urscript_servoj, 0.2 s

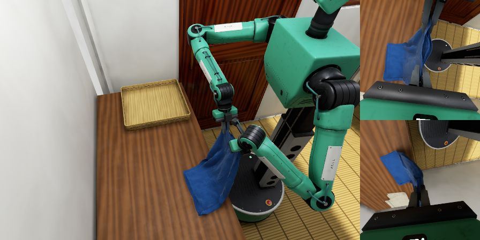R joints 84 13 -106 115 77 -54 6, 377 108 1112, -10 37 -92, -99 -15 5, 5. L joints 1 33 -6 137 -118 111 -37, 362 222 1122, 0 -38 -92, -99 -14 5, 5. Torso joints 886. Base. Camera 693 741 1944, -9 -66 -75, -99 12 1
servoj([1.4596, 0.2347, -1.8583, 2.0031, 1.3419, -0.9380, 0.0985]) # right
rq_move(243) # right
servoj([0.0255, 0.5772, -0.1125, 2.3949, -2.0636, 1.9434, -0.6457]) # left
rq_move(243) # left
set_torso([0.886])
set_base([0.000, 0.000, 0.0000])

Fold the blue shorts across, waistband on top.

servoj([1.4585, 0.2372, -1.8589, 2.0007, 1.3453, -0.9372, 0.0928]) # right
rq_move(255) # right
servoj([0.0268, 0.5767, -0.1124, 2.3944, -2.0615, 1.9457, -0.6446]) # left
rq_move(255) # left
